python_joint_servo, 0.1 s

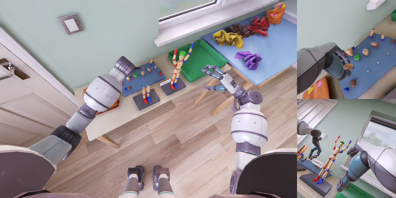R joints 9 21 21 89 116 -70 -88, 592 -353 899, 56 66 -50, 33 38 87, 119, tips 21 -14 152, 30 130 154, 6 130 154. L joints 32 22 -34 102 1 -82 52, 682 139 811, 0 0 -100, -96 -29 0, 22, tips 21 -35 153, 34 -78 155, 9 -78 154. Torso joints 546. Base. Camera 124 1 1506, 47 0 -88, 1 -100 0
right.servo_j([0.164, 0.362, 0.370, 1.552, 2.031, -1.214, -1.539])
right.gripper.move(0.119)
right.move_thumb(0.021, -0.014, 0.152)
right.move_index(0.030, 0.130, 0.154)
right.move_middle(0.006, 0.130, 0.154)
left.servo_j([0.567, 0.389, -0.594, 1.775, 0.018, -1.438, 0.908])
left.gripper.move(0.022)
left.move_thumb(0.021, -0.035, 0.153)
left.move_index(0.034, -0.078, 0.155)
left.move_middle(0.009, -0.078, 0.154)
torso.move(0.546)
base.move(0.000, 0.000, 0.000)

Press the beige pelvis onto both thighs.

right.move_middle(0.006, 0.130, 0.155)
left.servo_j([0.551, 0.376, -0.608, 1.894, 0.000, -1.552, 0.913])
left.gripper.move(0.007)
left.move_thumb(0.022, -0.052, 0.149)
left.move_index(0.033, -0.070, 0.152)
left.move_middle(0.008, -0.070, 0.151)
